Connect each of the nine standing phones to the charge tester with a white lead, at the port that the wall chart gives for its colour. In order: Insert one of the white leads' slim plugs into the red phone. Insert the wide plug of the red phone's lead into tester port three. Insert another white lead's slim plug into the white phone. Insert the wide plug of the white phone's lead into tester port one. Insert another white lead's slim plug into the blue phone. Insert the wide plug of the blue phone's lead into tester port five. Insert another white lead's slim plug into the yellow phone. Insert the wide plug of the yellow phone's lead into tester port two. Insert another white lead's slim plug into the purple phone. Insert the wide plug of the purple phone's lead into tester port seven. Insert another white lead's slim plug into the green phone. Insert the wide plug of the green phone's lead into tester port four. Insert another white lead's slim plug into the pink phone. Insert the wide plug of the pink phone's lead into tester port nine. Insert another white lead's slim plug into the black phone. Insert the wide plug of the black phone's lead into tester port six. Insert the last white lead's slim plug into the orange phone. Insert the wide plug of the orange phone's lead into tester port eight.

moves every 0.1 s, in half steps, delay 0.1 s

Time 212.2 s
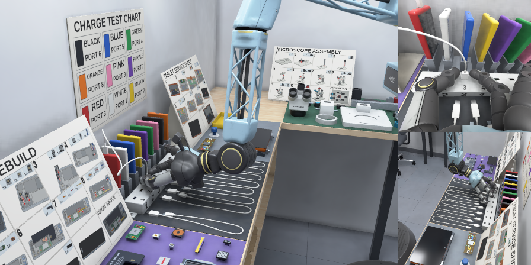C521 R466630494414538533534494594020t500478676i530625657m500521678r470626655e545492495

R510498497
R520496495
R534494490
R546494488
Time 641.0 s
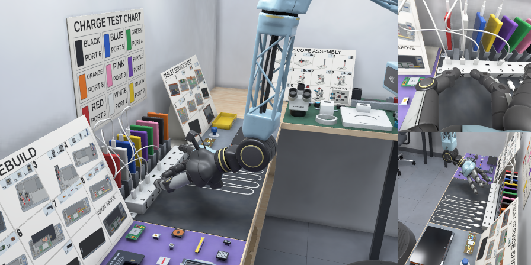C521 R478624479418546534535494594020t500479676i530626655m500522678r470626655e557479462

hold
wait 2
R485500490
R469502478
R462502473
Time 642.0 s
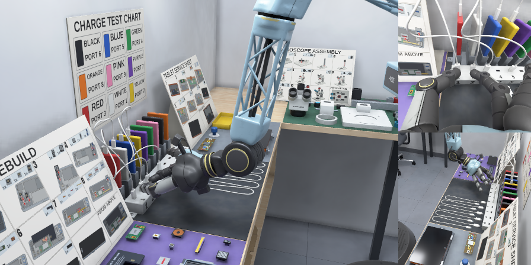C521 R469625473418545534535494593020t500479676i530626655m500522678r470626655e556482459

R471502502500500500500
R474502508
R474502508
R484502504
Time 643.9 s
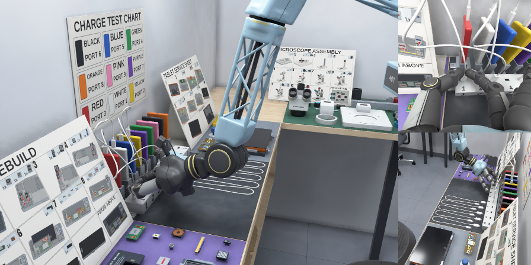C521 R460626473418545534535494593001t500487676i530626655m500511678r470626655e555485460

R501508502
R501508502t500501500m500499500
R500510500
R501512502t500502499m500498500
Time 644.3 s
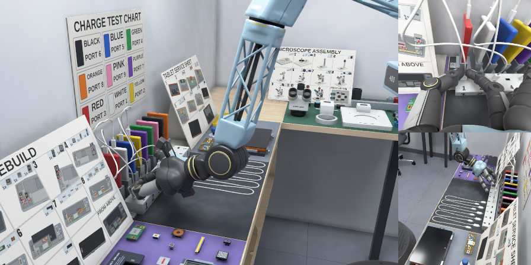C521 R460626473417545534535494593001t500487676i530626655m500511678r470626655e554486460

hold
R501510502m500497500
Rm500496500
Rt500502500
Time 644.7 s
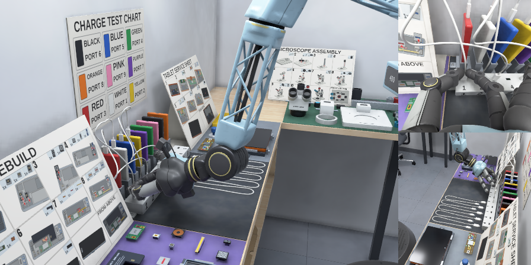C521 R460627472417545534535494593001t500487676i530626655m500511678r470626655e554487460

hold
hold
hold
R501504502
R501496502
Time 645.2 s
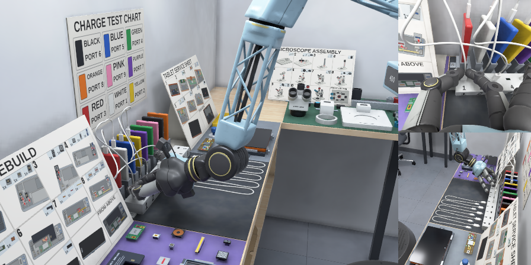C521 R460627472417545534535494593000t500487676i530626655m500511679r470626655e554487460

hold
Rt500501499m500500498
Rm500500499
Rt500501498
hold
Rt500502499
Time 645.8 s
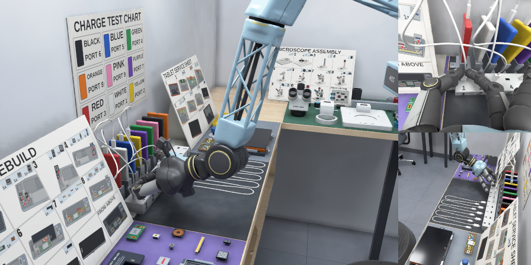C521 R461626473418545534535494593001t500487675i530626655m500511678r470626655e554486460

Rt500494499m500507499
Rt500488499
Rm500508500
Rt500493501m500505501
Rt500499501
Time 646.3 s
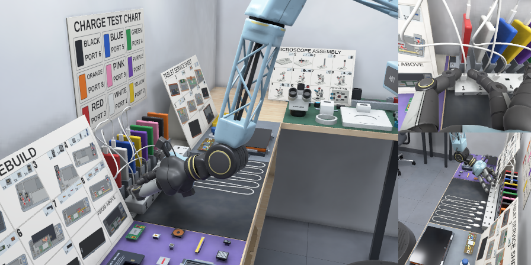C521 R461626473418545534535494593015t500479674i530626655m500517678r470626655e554486460

Rt500502501
Rt500503501m500501500
hold
hold
hold
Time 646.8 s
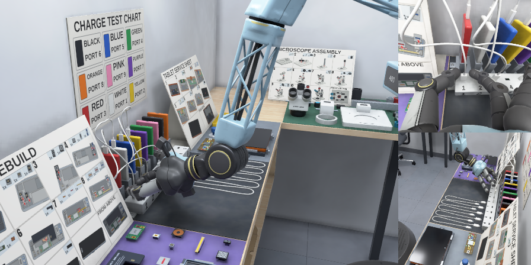C521 R461626473418545534535494593018t500479676i530626655m500520678r470626655e554486460

R510498497
R519496494
R534494490
R546494488
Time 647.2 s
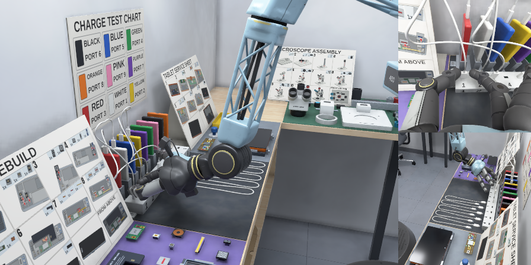C521 R463626472418545534535494593018t500479676i530626655m500520678r470626655e555485460

R556492485
R557490484
R538492490
hold
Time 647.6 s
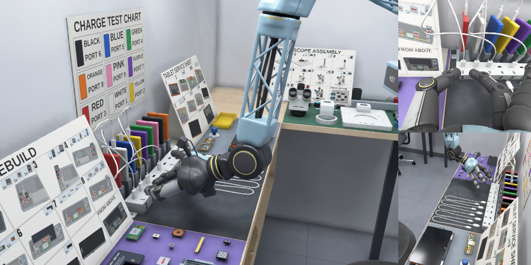C521 R475624468418546534535494594018t500479676i530626655m500520678r470626655e558481457

hold
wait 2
Rt500499500m500501500
Rt500490504m500510503
Rt500467508i500500501m500532506r500499501
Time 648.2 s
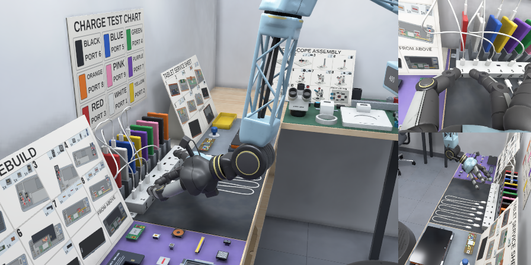C521 R475624468418545534535494593018t500479676i530626655m500520678r470626655e558480457

Rt500444505i500499501m500548504
Rt500441498m500557497r500498502
Rt500454493i500499501m500542494r500499501
Rt500475493m500525494
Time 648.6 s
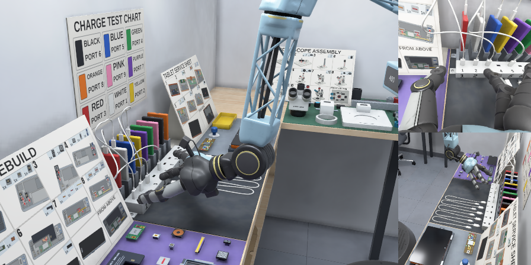C521 R475624468418545534535494593108t500434684i530625656m500566684r470626656e558480457

Rt500487495
Rt500493497
Rt500498499m500499500
Rt500503499m500495500
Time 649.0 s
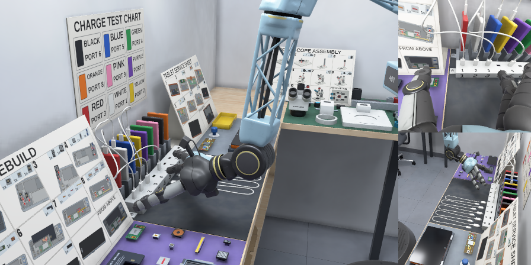C521 R475624468418545534535494593152t500409677i530625656m500590678r470625657e558480457

Rt500508500m500491500
Rt500510500m500490500
Rt500510499m500490499
Rt500509499m500490499
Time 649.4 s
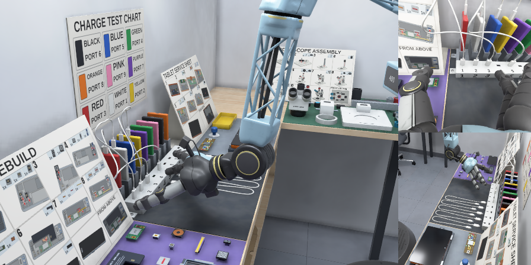C521 R475624468418545534535494593142t500415677i530625657m500581679r470625657e558480457

Rt500507499m500489499
Rt500506500m500489500
Rt500507500m500489500
Rt500507500m500489501
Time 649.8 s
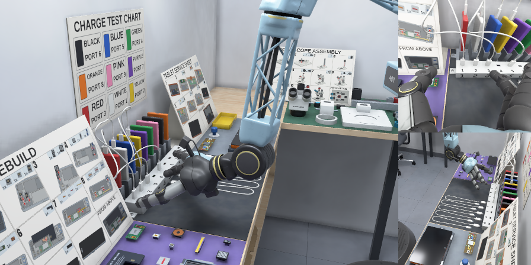C521 R475624468418545534535494593120t500425676i530625657m500568678r470625657e558480457

Rt500508500m500489501
Rt500508499m500488500
Rt500509500m500489500
Rt500509500m500489495
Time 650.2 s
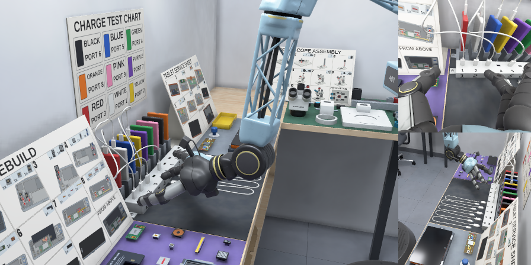C521 R475624468418545534535494593099t500433676i530625657m500555678r470625657e558480457

Rt500509500m500489490
Rt500510500m500489486
Rt500510500m500490486
Rt500509499m500490491
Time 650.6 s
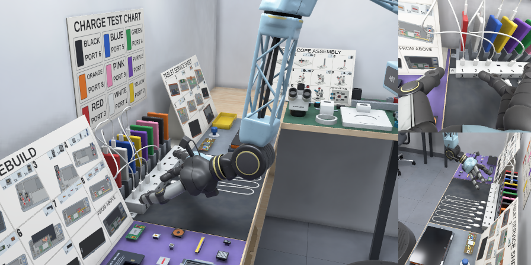C521 R475624468418545534535494593074t500443676i530625657m500539669r470625657e558480457

Rt500510494m500490496
Rt500511489m500490499
Rt500511485m500495500
Rt500511487m500496500
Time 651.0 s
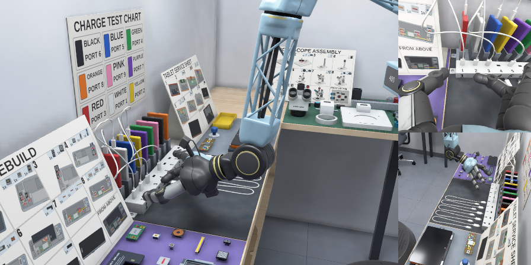C521 R475624468418545534535494593049t500455671i530625657m500527660r470625657e558480457

Rt500510492m500498500
Rt500508496
Rt500506499
Rt500505500
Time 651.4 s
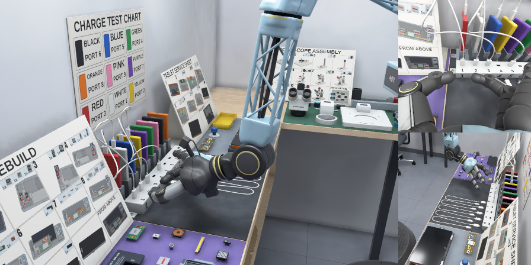C521 R475624468418545534535494593032t500468658i530625657m500524660r470625657e558480457

Rt500503501
Rt500503499i500498502m500496498r500498502
Rt500501500i500500501m500499500r500499500
Rm500499500
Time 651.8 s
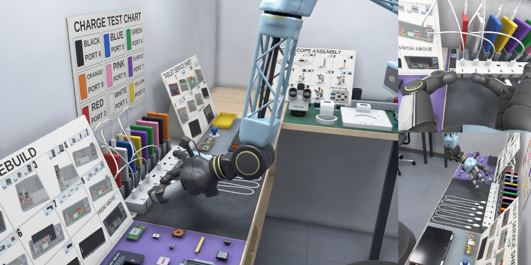C521 R475624468418545534535494593027t500472658i530625657m500523660r470625657e558480457

Rt500503499i500498502m500496498r500499501
R503500501502498499500t500502500i500499500m500501500r500505496
R507498501506484499500i500501499r500505496
R510494501512470498500
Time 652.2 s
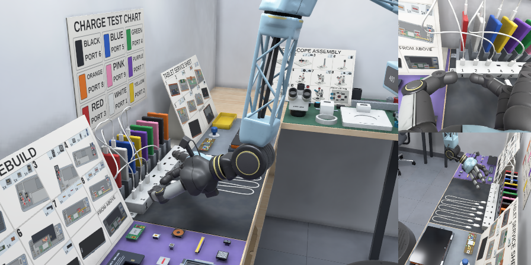C521 R475624468418546534535494594022t500474657i530623659m500520659r470622660e558480457

R511492503514464497500i500505496e504486507
R511492503516462496500i500504497e503486510
R513492502517462497500i500502498e501488513
R512494505517462497500e496490518
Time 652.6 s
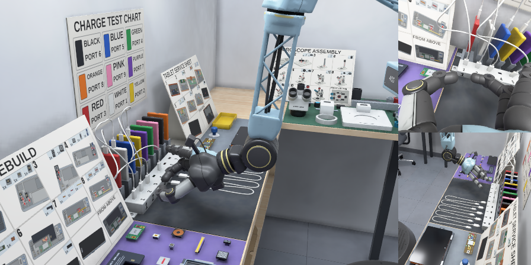C521 R477622468412545518511483598025t500475658i530625657m500522660r470625657e559478458

R511494507517462497500e496492521
R511494507517462497500e496492521
R509494508518462499500e496494521
R508494507518464499500e496494521
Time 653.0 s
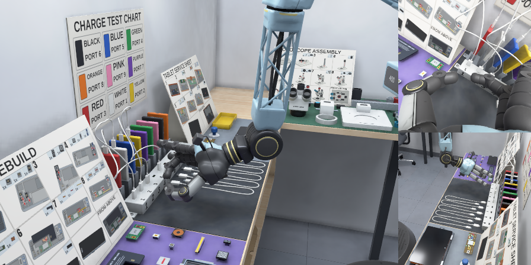C521 R480621469411546499483470594025t500475658i530623659m500523660r470625657e558476462

R507494508518464499500i500503497e496494518
R509494511519464501500
R509496511519464501500
R507496512519464501500
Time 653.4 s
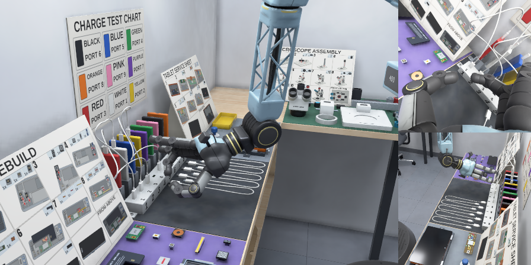C521 R482620470414547482459457581025t500475658i530623659m500523660r470625657e558474465

R506496515522464502500
R506498515522466502500
R505498513522466502500e500500504
R504498516522466502500e501500502
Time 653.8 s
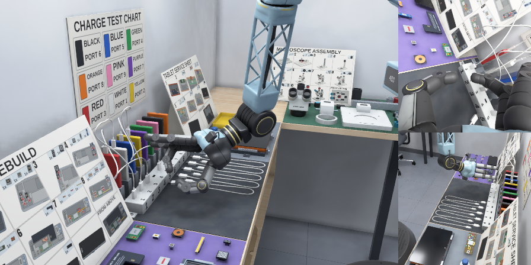C521 R484619472420550468441445559025t500475658i530622659m500523660r470625657e557474468

R504498516524466502500
R504498519524468502500
R504500519524468502500
R502500520524468502500
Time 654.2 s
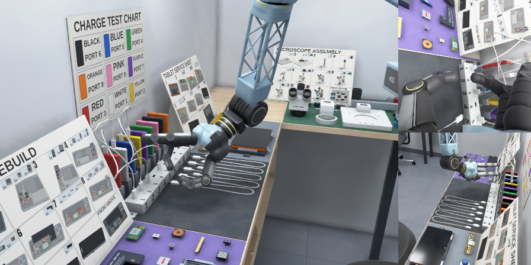C521 R485619475428556458431435532025t500475658i530622659m500523660r470625657e557474468

R503502521525468504500e500504491
R504502523527470503500e501506486
R501504522527470503500e502506483
R499504523527472503500
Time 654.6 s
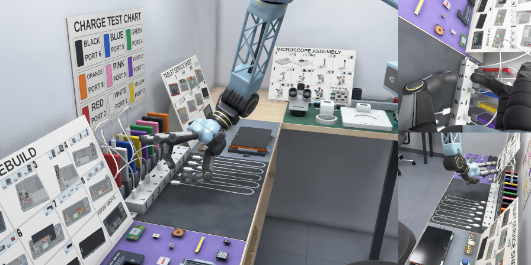C521 R486620480437563454429430502025t500475658i530622659m500523660r470625657e557474466

R500506525529472502500
R500504525529472502500
R499506526529472502500
R500508528531474501500
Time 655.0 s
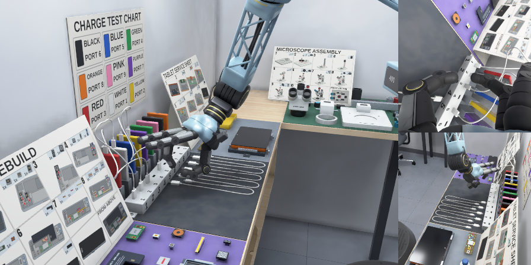C521 R486621485446571455433431472025t500475658i530622659m500523660r470625657e558476463

R500510528531474501500
R500510528531474498500e506516469
R498510529531474498500e506518467
R495510528533474497500e506518469
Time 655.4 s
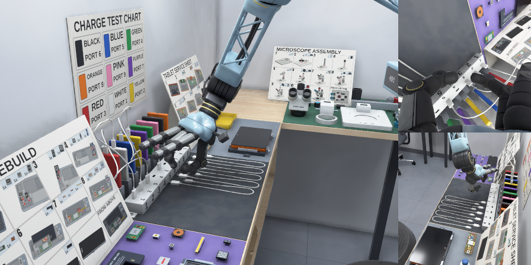C521 R486623491454580462442440445025t500475658i530622659m500523660r470625657e559478458

R496514530532474496500e504520470
R496514530531476494500e505524468
R495516528532476491500
R497518527530474488500
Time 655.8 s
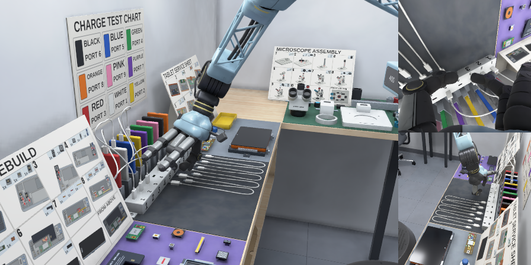C521 R485626498463589473454457422025t500475658i530622659m500523660r470625657e559482452

R494518526529474486500
R494518526528474484500
R494520522525474484500
R493524520523474480500
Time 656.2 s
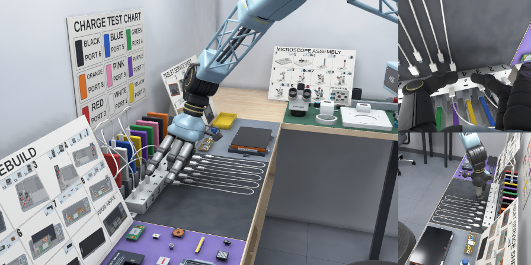C521 R485631504476596487468479407025t500475658i530622659m500523660r470625657e559490446

R494524515519472478500
R496522509515474478500
R498514505508484486500
hold
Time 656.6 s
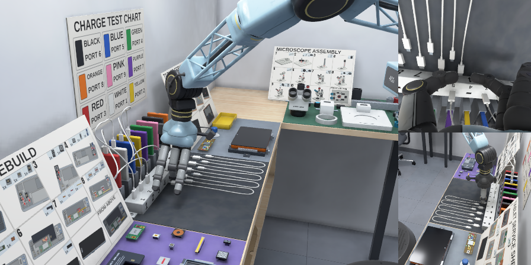C521 R484636507493600498487497401025t500475658i530622659m500523660r470625657e558501444

R500500500
hold
hold
hold
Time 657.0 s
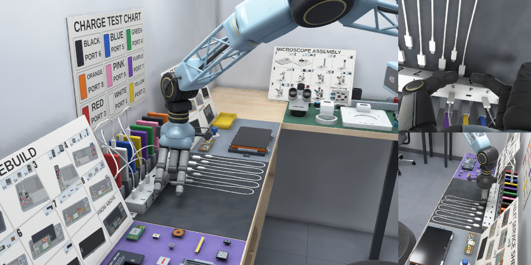C521 R484636508495600499489498401025t500475658i530622659m500523660r470625657e557503443

hold
R500514500500494500500
R498530501500492500500
R499532503500494500500
R499522503
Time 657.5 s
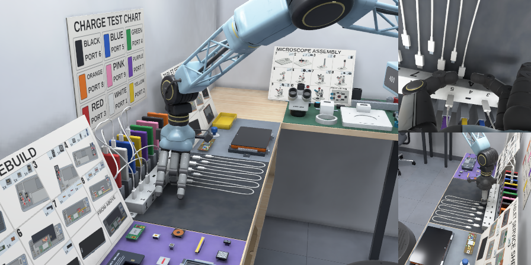C521 R484639508495600498492498400025t500475658i530622659m500523660r470625657e556505444

R500512500
R501508497
R500508491
R497506483
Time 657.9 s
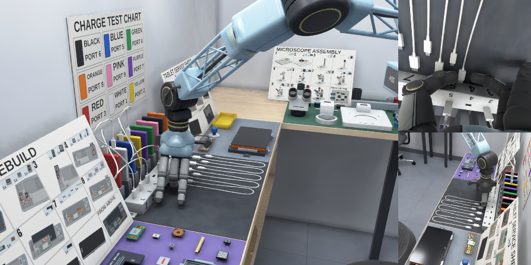C521 R483643508495600498493498400025t500475658i530622659m500523660r470625657e556507445

R494504478
R494502478
R496502477
R496502477t500500501
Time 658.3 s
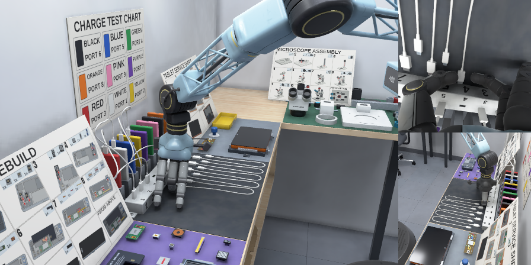C521 R483644504495600498493498400025t500475657i530622659m500523660r470625657e557508443

R493502476
R493502476
R493502476
R496502477500500500500t500501501e507510484
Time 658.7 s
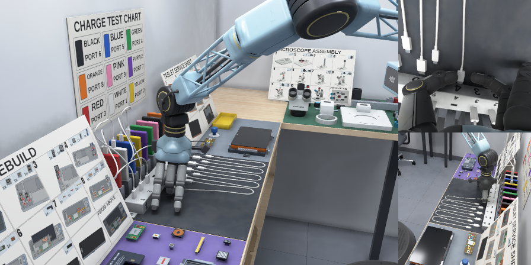C521 R481644499495600499493498400025t500474658i530622659m500523660r470625657e558508440

hold
R500502496
Rt500501500
hold
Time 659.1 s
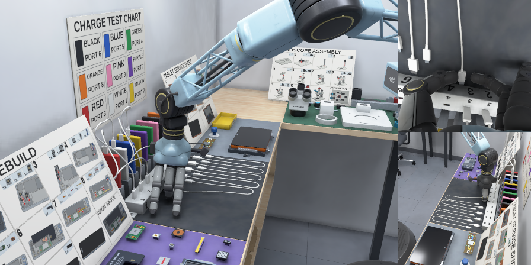C521 R481644496495600499493498400025t500475658i530622659m500523660r470625657e559509438

R498498501t500502500i500502498m500499501
R500490504t500502499m500498500r500499501
R503482510t500504498i500499500m500494498r500496503
R512472514t500506497i500496503m500490496r500493506
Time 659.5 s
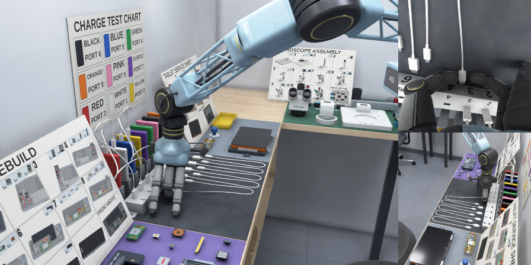C521 R481643496495600499493498400023t500476658i530622660m500522660r470625657e559509438

R521470518500502500500t500500501i500505496m500500501r500501499
R528478525500512500500t500498501i500507494
R530490533500522500500t500497501i500510491
R533496539500528500500i500505496
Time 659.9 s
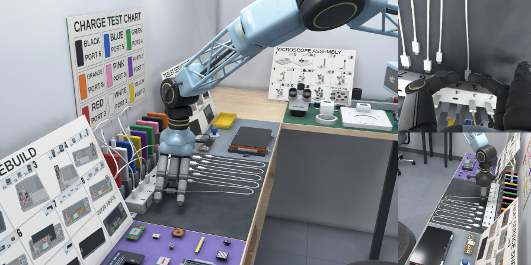C521 R485638500494600499489498401017t500478658i530620661m500518660r470623659e560503438

R533496539500528500500i500503497m500501500
R533496539502528499500
R532498537501526497500i500501499
R520498523500516500500
